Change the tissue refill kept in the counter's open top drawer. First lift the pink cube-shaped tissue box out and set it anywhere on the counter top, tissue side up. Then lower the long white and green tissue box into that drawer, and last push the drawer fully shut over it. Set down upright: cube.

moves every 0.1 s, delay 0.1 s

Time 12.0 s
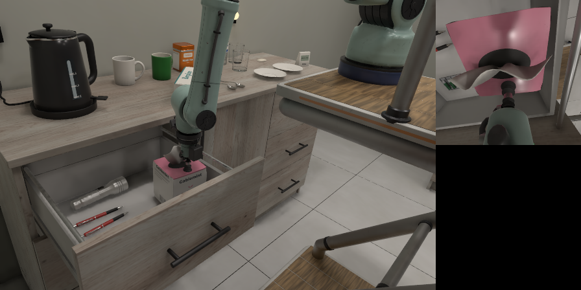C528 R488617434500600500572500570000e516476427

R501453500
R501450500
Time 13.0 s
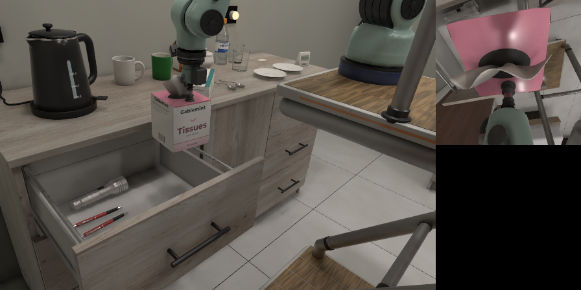C528 R487564434500600500572500570000e538434439

R484472516
R484486515
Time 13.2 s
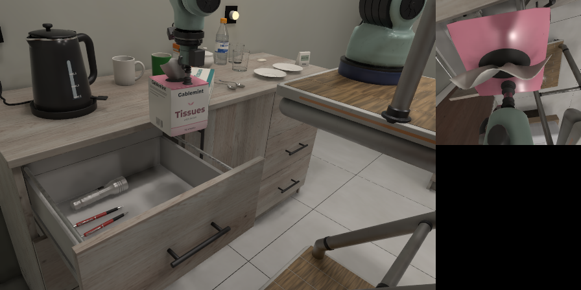C528 R484556438500600500572500570000e540431443

R491495510
hold
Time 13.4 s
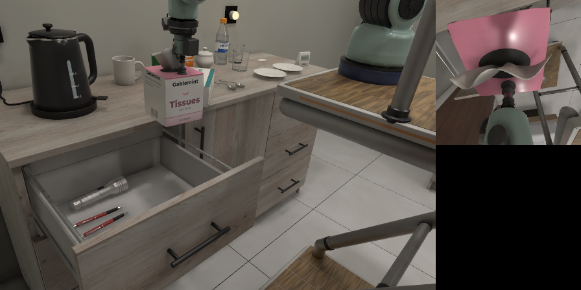C528 R480554441501600500572500570000e539431445

hold
hold
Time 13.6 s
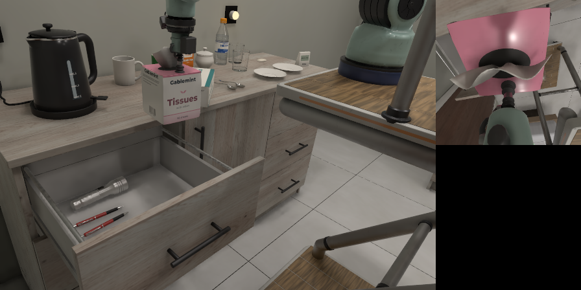C528 R480554441500600500572500570000e539431445

hold
R500500500
R500500499
R500500499
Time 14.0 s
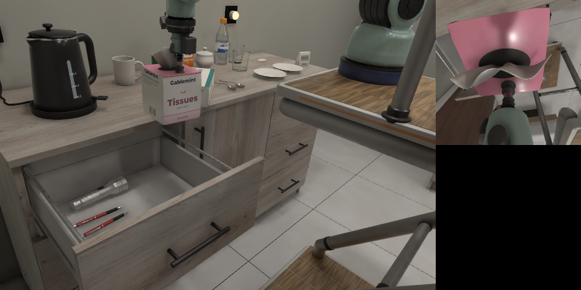C528 R480554441500600500572500570000e539431445

hold
hold
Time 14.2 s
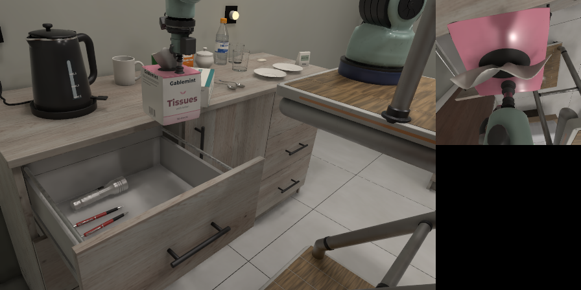C528 R480554441501600500572500570000e539431444

hold
R491499509500503501500
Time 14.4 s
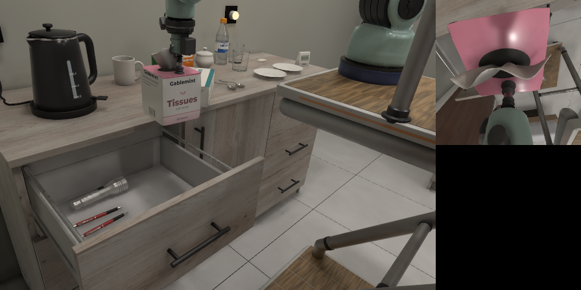C528 R480554441500600500572500570000e539431444

R480499519500506501500
R471499527500508500500
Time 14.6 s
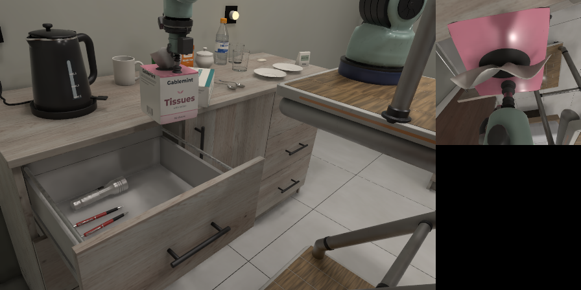C528 R476554445500600500575500566000e537433447

R466498530500510500500
R463499533501511500500
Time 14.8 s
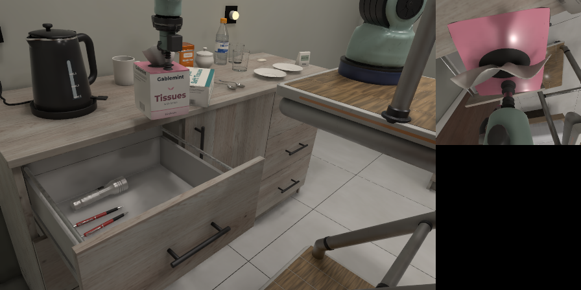C528 R468554452500600500580500561000e533436450

R463500534501510500500
R464504533500509501500
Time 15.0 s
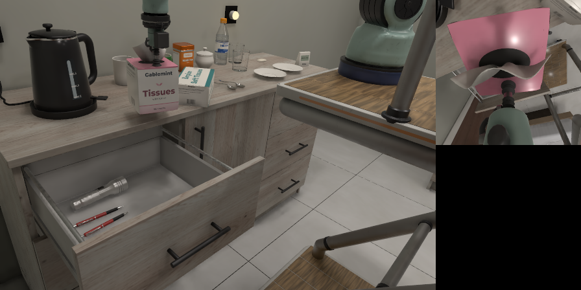C528 R460554459501600500584499554000e528441454

R467510530500507501500
R477518521
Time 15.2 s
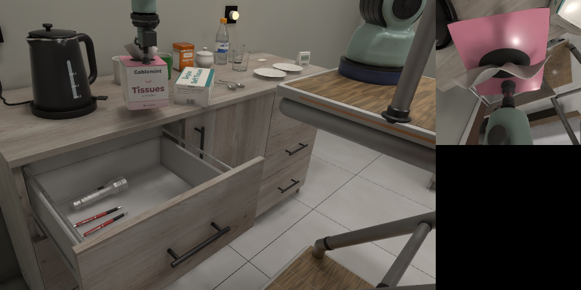C528 R452557466500600500587500549000e523447457

R488522511
R496519504
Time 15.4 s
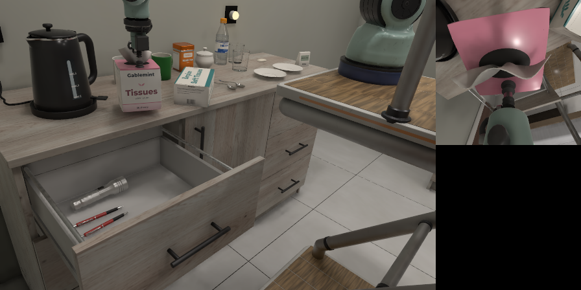C528 R449562469500600500587500549000e520452459

R499512501
R501505500
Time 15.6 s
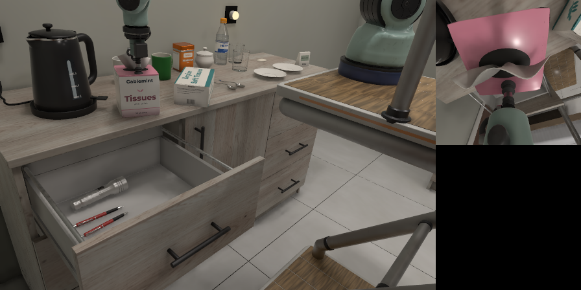C528 R448565470500600500587500549000e519454459

hold
hold
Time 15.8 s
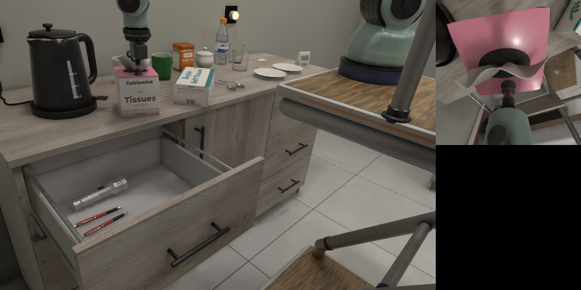C528 R448565470500600500587500549000e519454459

hold
R501500499
R501500499500501500530
hold
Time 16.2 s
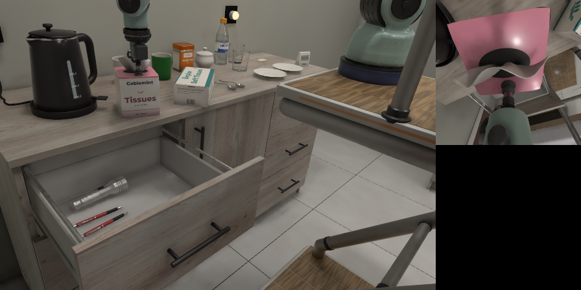C528 R449566469500600500587500549000e519454459

R500499500500500500500
R500499500
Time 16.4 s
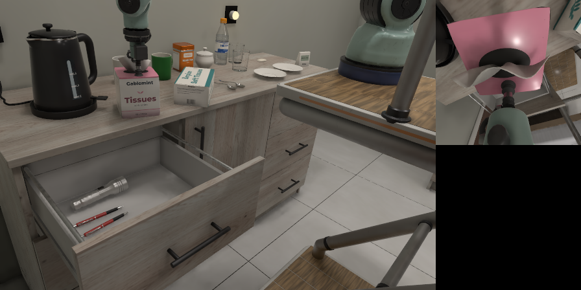C528 R449566469500600500588500548000e519454459

hold
hold
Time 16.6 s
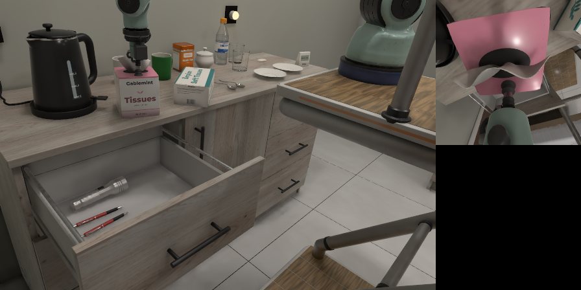C528 R448566469500600500588500548000e519454459

hold
hold
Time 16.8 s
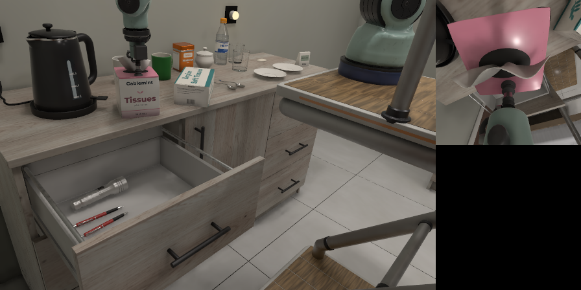C528 R448566469500600500588500548040e519454459

hold
hold
R502487500
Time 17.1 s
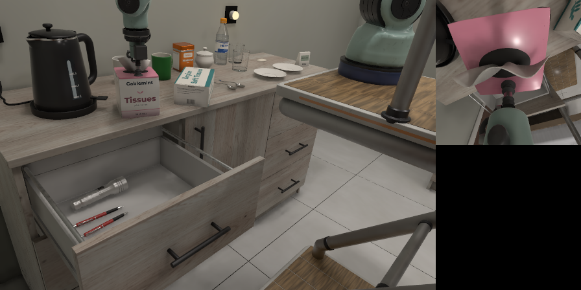C528 R448566469500600500588500548040e519454459

R504474502
R510464511
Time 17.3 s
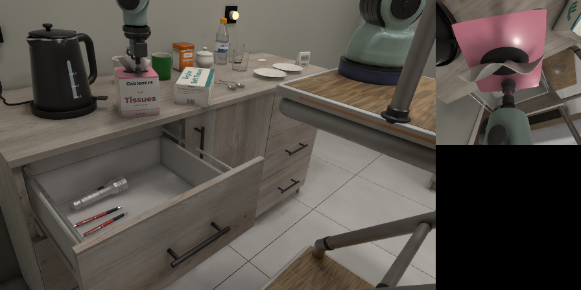C528 R449560470500600500587500548040e521451459

R516462522
R524473533
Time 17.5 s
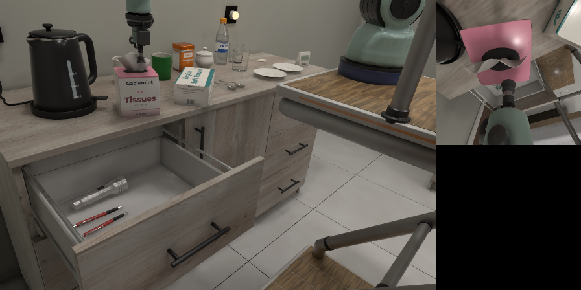C528 R452552475500600500587500548040e525444462

R529488540
R531495543
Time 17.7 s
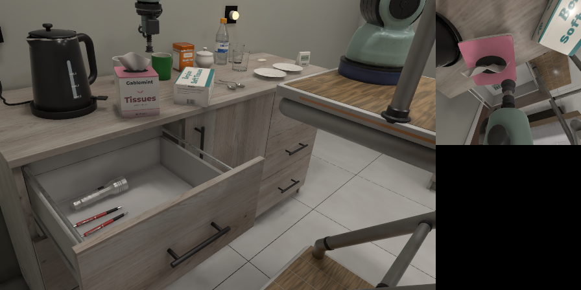C528 R458549483500600500587500548040e529440466

R532498544
R532499544
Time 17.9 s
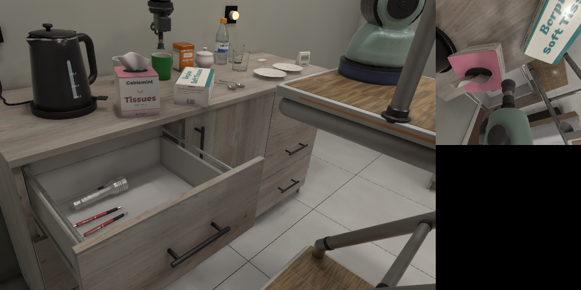C528 R465549493500600500587500548040e531437471

R532499543
R531500543
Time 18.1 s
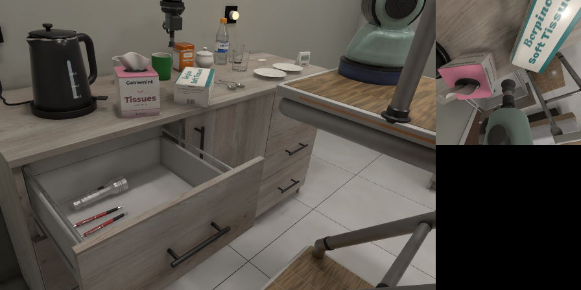C528 R472549503500600500588500548040e534434476

R531503543
R529513540
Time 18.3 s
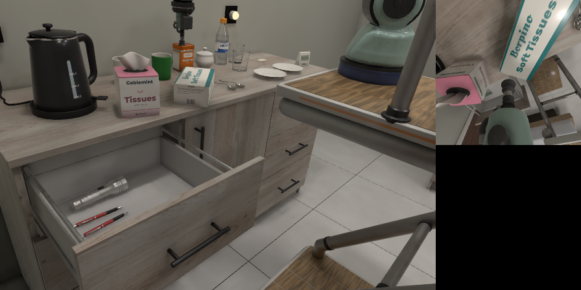C528 R478550513500600500588500548040e536433482

R525522534
R517527522
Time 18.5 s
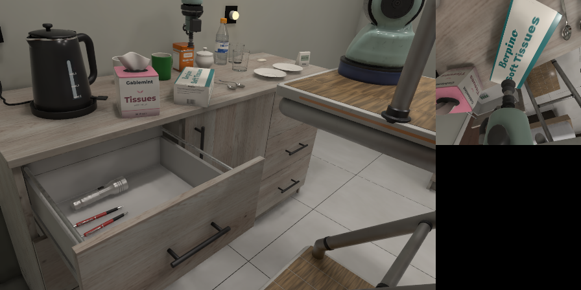C528 R484555520500600500587500548040e536435487

R508525510
R503515502
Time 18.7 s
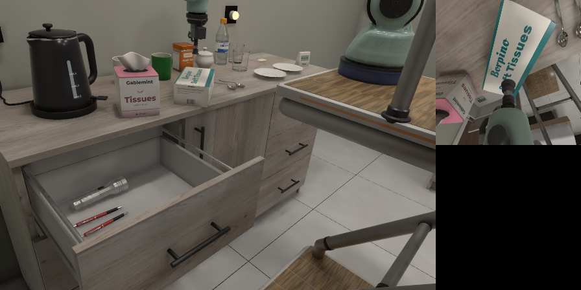C528 R486561523500600500587500548040e534438489

R502504500
R501499499
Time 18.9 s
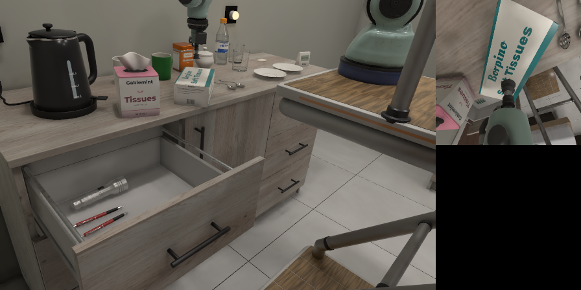C528 R486563523500600500588500548040e533439490

hold
hold
hold
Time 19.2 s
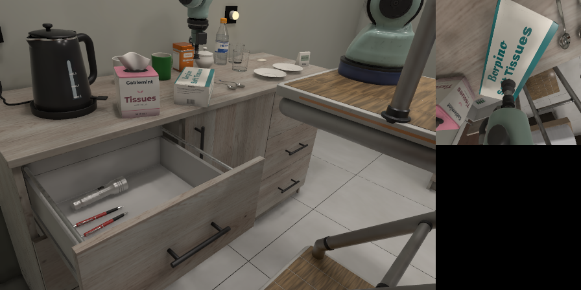C528 R486562523500600500588500548040e533439489

hold
R500498499
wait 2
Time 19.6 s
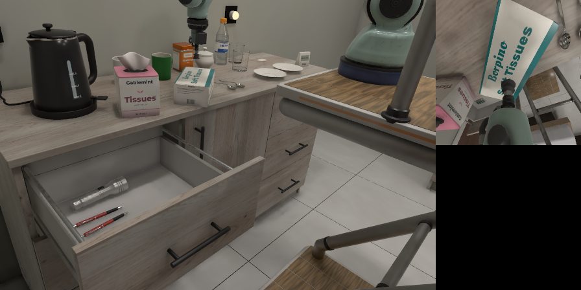C528 R486562523500600500588500548040e533439489

hold
R501513500
